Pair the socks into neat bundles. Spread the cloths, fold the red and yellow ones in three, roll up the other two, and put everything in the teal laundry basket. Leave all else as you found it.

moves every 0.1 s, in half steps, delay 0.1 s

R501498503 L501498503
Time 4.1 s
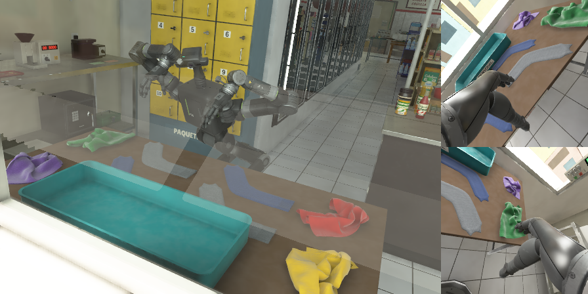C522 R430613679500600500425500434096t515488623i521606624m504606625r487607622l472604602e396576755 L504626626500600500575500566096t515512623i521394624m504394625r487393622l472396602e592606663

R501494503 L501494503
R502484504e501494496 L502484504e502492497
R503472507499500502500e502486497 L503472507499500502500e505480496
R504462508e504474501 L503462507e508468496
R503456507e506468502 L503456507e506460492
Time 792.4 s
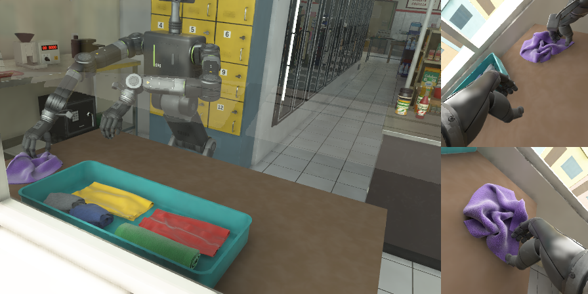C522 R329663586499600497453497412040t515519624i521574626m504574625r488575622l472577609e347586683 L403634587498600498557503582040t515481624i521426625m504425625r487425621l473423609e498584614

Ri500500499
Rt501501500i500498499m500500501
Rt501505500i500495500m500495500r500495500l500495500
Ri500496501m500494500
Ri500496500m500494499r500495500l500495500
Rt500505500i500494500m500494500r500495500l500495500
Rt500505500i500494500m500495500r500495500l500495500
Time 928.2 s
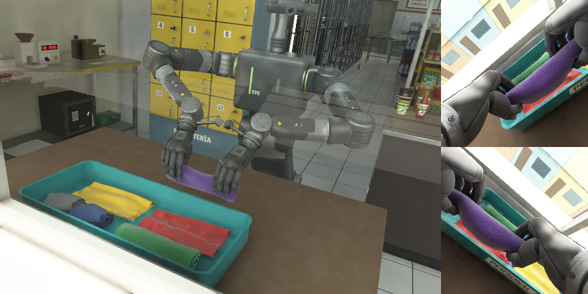C522 R480629499499598479470480407025t515525624i521564626m504566625r487560622l472561609e446554592 L513629482483598486556521580024t516472624i521433626m504434625r488439622l472437609e615583511

R474508463e514506483 L475506459
R476508467497502501500e516506480 L477508465
R480510469 L481510468499500502500
R482520473496500502500 L484520474499500502500
R485522475 L484522477496500502500
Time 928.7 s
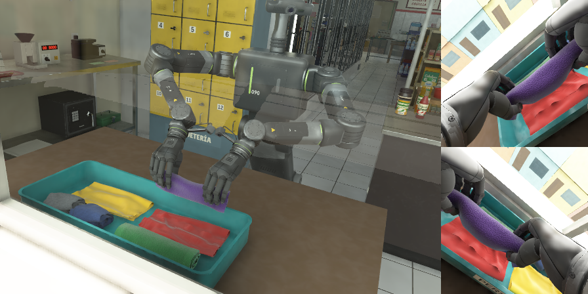C522 R473632489499597478468478408025t515525624i521564626m504566625r487560622l472561609e450557587 L506632471483597485556522580024t516472624i521433626m504434625r488439622l472437609e607584511

R486536481496500502500 L486536481496500502500e477514506
R487544484 L488546482496500502500
R492548487496500502500 L492548487496500502500
R494546491494500501500 L494548494496500502500
R498542496494500501500 L497540498496500502500
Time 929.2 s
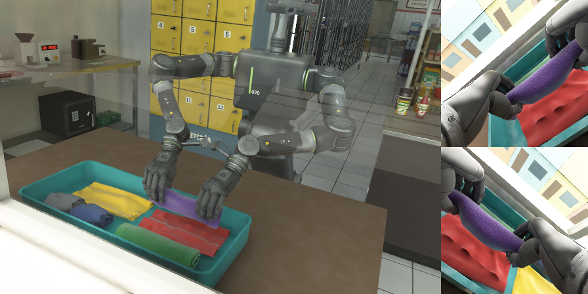C522 R469642483497597475469475408025t515525624i521564626m504566625r487560622l472561609e452566584 L503642466482597483556525579024t516472624i521433626m504434625r488439622l472437609e602589513

R499538502e509532494 L500536500496500502500
R501528503 L500526500
R502518501499500502500 L502520501
R502508501 L502508501
hold
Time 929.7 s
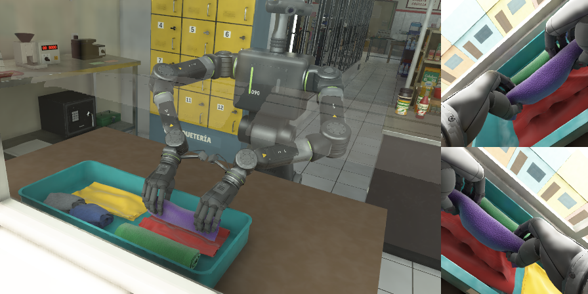C522 R469652482496596473469473409025t515525624i521564626m504566625r487560622l472561609e454574583 L502651465480596481556527578024t516472624i521433626m504434625r488439622l472437609e600594515

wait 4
R502496501
hold
L502496501
hold
hold
L502498501
R501500503 L502500501
R502502501 L503504502
R502506501 L502506501
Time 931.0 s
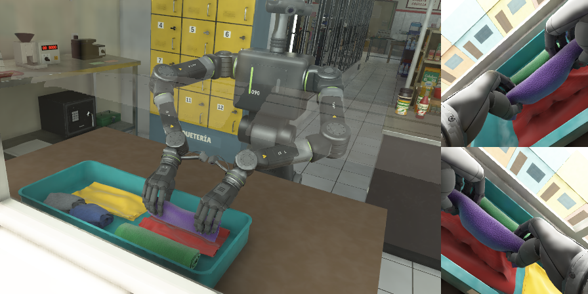C522 R469652482496596473469473409025t515525624i521564626m504566625r487560622l472561609e454574583 L502652465480596481556527578024t516472624i521433626m504434625r488439622l472437609e600595515

R502506501 L502506501
R502504501500502500500 L502504501
R502502501 L502504501
R502504501 L502504501
R502504501 L502504501
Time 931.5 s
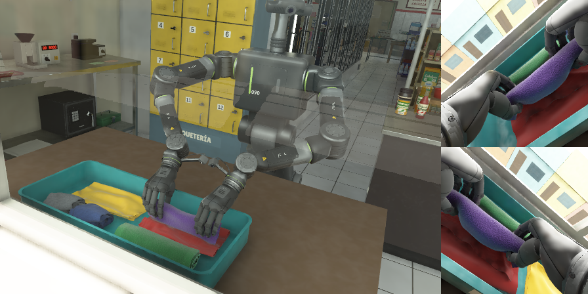C522 R469654482496596473469473409025t515525624i521564626m504566625r487560622l472561609e455576582 L503654465481596481556527578024t516472624i521433626m504434625r488439622l472437609e600596515

R502502501
hold
hold
hold
Rt500499500i500502500m500502501r500503501l500503501 L502498501497498501500t499502501i500499500m500498500r500498500l500498501
Rt500490501i500512501m500512502r500513502l500512501 Lt499512502i500489501m500488501r500488501l500490502
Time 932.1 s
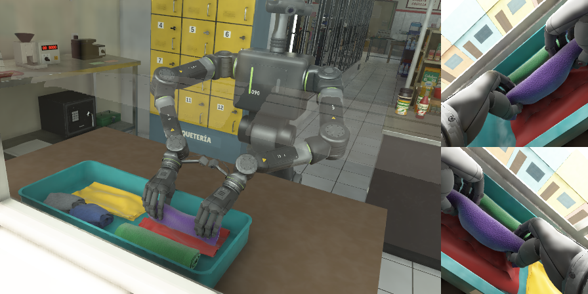C522 R469655482496596473469473409025t515525624i521564626m504566625r487560622l472561609e455576582 L503655464480596481556527578024t516472624i521433626m504434625r488439622l472437609e600596516

Rt500480500i500524500m500517501r500525501l499526500 L501498503t499522501i500479500m500478500r500474501l499476500
Rt500479500i500524499m500521500r500528499l501526498 L499496502503500499500t500523499i500478499l500475498
Rm500516499l500517497 L499496502m500485499l500482496
R500496500503498499500r500510499l501509497 L500494500r500490498l501491497
L500496500501500498500i500498500
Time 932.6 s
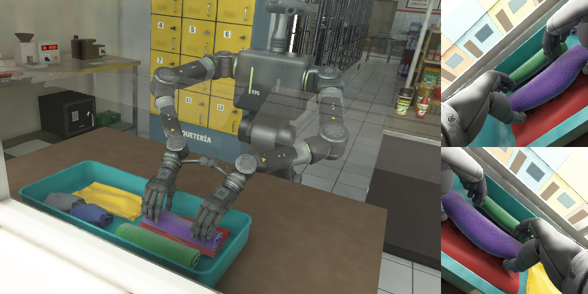C522 R469655482496596473469473409071t515503625i521591625m504589626r487590622l472590609e455576582 L503655464481596481555527579071t515497625i521409626m504411626r488413623l472410609e600596516

R500494500503500499500t500499500 L500494500t500501500l501499500
R500494500 L499496502503500499500l501500500
R500494500501500498500 L499494502
R500496500501500498500 L502496501503500499500e498488496
R499496502503500499500 L502496501l499500500
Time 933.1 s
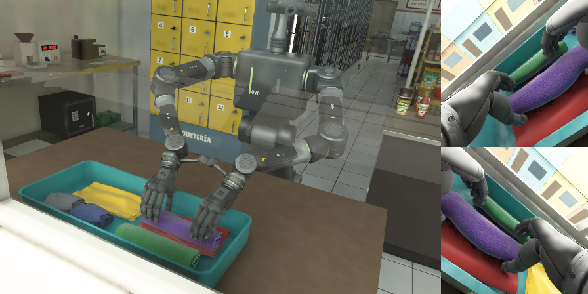C522 R469654481497597475469475408077t515501624i521592625m504592625r487593622l472595607e456575581 L502654464481597482555525579077t515499624i521407626m504407625r487407621l473406607e599595515

R501494503503500499500 L502496501501500498500
L499494502501500498500
R502496501501500498500 L501494503
R501494503 L502494501l500498499
R502490501 L502492501
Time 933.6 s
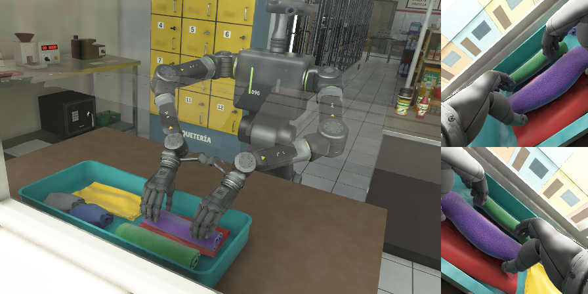C522 R469654481498597477469477408077t515501624i521592625m504592625r487593622l472595607e456574581 L502653464483597484556523580077t515499624i521407626m504407625r487407621l472408608e598593515

R501488503 L502488501
R501480503 L502480504
R502472504 L502472504
R504460505e496470499 L503460507
R504454508e493464503 L504452508
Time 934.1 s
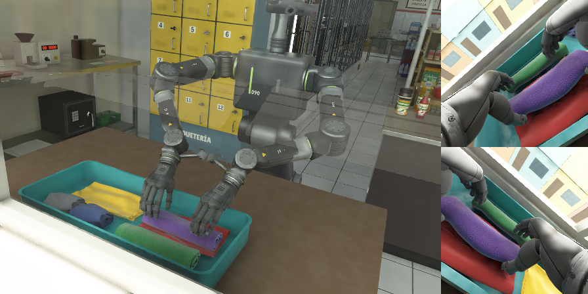C522 R469650481498597477469477408077t515501624i521592625m504592625r487593622l472595607e455571581 L502650464483597484556523580077t515499624i521407626m504407625r487407621l473408608e599592514

R507446512e490458508 L506446509
R509442516 L507444514
R510438524503500499500 L513438523503500499500
R518436534 L517436536504500498500
R526440551504500498500e481450528 L526438551504500498500e533466491
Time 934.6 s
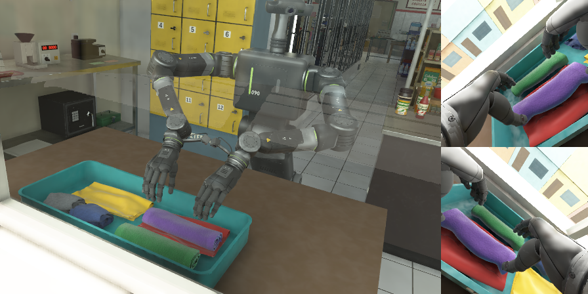C522 R471637484498597477469478408077t515501624i521592625m504592625r487593622l472595607e452560584 L504636467483597484556523580077t515499624i521407626m504407625r487407621l473408608e604586511

R534444564504500498500e479450531 L533446566505502496500e522478493
R539452575506500499500e478458536 L540452573507500497500e542476495
R543464580507500497500e478468536 L543464580e541482496
R541472578e483472532 L542470577504500498500
R537476573505500496500 L537478573505502496500
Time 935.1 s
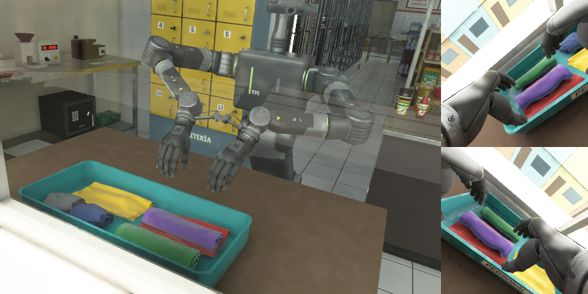C522 R479624501500598481468482407077t515501624i521592625m504592625r487593622l472595607e446549593 L513623484484598488556519581077t515499624i521407626m504407625r487406621l473408608e614580510

R531484562507500497500 L532484560507500497500
R525490546 L524488547506500499500
R515496527503500499500 L514496526504500498500
L505498511
hold
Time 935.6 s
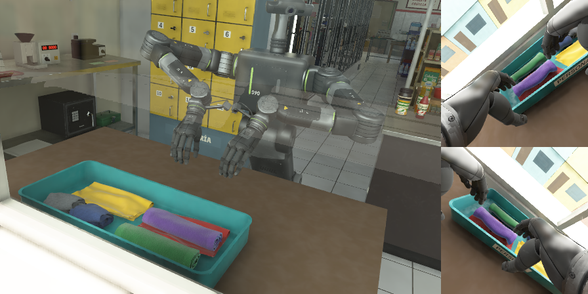C522 R487620515501599484468485407077t515501624i521592625m504592625r487593622l472595607e443546599 L520620497486599491556515581077t515499624i521407626m504407625r487407621l473408608e620579510

hold
hold
R505492513t500498500i500503500m500503500r500503499l500502499 L508494513t500503500i500497500m500497500r500498500l499495498
R508488527503500499500t500492500i500509500m500508500r500508499l500506497 L518490524t500508500i500492500m500492500r500492500l500493497
R511484544t500488499i500512499m500513500r500512500l500510495 L529486536501500498500t500512499i500491500m500487500r500487500l499489495
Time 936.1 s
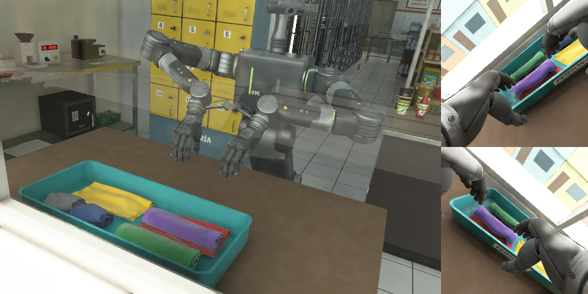C522 R487620516502599484468486407078t515500624i521593625m504593625r487594622l472595607e443546599 L521620498487599492557514581079t515500624i521407626m504407625r487406621l473408608e620578510

R515482553502500501500t500490498i500509499e492482523 L536482544i500494500l499490495e522488503
R516480559503500502500r500505500e493478524 L537480549501500496500i500495499r500495500e522482500
R517478560e493480524 L540480549
R516480562504500501500e492484526 L540482549502500497500
R516480559e492484526 L538480547502500497500
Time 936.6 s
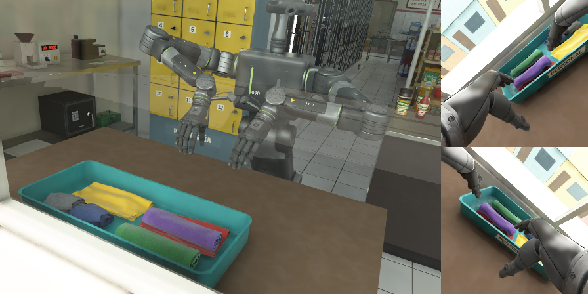C522 R491616529501599486468487406096t515488623i521606624m504606625r487606622l472605602e441542605 L529616509488599492557513581096t515512623i521395625m504394625r487393621l472396602e626576510

R513482552504500501500 L533482544
R512484547 L529486539
R510486536 L521488529501500498500
R509490526 L515490520
R505496513 L509494511
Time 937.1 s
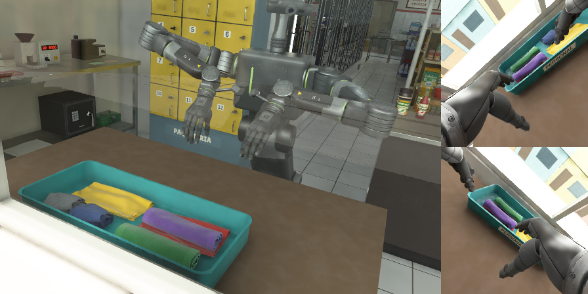C522 R494611541501599489468490406096t515488623i521606624m504606625r487606622l472605602e439538611 L538612519490599493557511581096t515512623i521394624m504394625r487393621l472396602e630574511

R501498506 L504498505501502498500
hold
hold
hold
hold
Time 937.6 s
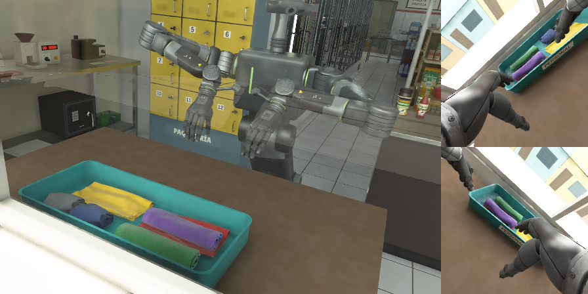C522 R494611543501599489468490406096t515488623i521606624m504606625r487606622l472605602e439538611 L539611520491599494558510581096t515512623i521394624m504394625r487393621l472396602e630573511

hold
hold
hold
hold
hold
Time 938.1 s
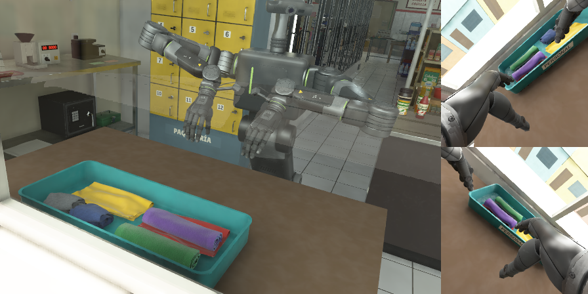C522 R494611543501599489468490406096t515488623i521606624m504606625r487606622l472605602e439538611 L539611520491599494558510581096t515512623i521394624m504394625r487393621l472396602e630573511

hold
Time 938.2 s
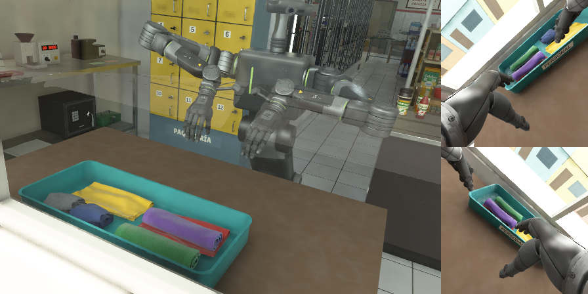C522 R494611543501599489468490406096t515488623i521606624m504606625r487606622l472605602e439538611 L539611520491599494558510581096t515512623i521394624m504394625r487393621l472396602e630573511

hold
hold
hold
hold
hold
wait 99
done
